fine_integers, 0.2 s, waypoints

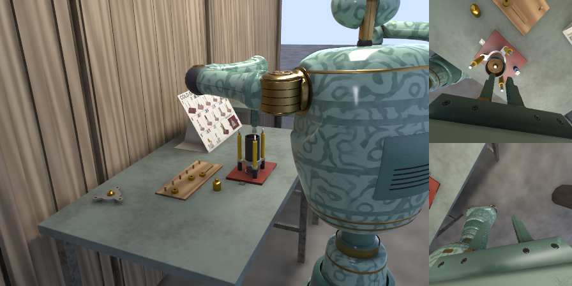R 421 -328 333, -1 0 -100, 17 -99 0, 48. L 486 135 217, 2 4 -100, 97 -25 1, 25. Base. Camera -775 661 654, 90 -26 -36, -29 -96 -4
42091,-32767,33306,-31283,-2622,88,4823,48555,13457,21691,-24648,-19188,-549,2456,0,0,0

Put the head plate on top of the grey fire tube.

42130,-32684,33372,-31292,-2622,87,4823,48098,18823,21691,-24881,-18508,-889,2539,-45,41,-4
